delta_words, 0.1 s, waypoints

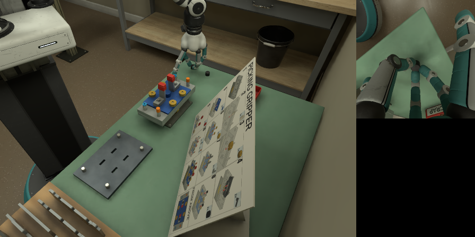R 52 603 875, 0 100 0, 85 0 -52, 13, tips 0 -13 146, 97 -32 141, 8 12 146, -9 12 146, -97 -32 141. Base. Camera 636, -1 73 68, 100 2 0

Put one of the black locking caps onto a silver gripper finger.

R left 12 up 35 near 24 tipaway 0 close 11t500519488i495501503m490486489r510487491l505501503 B500500500
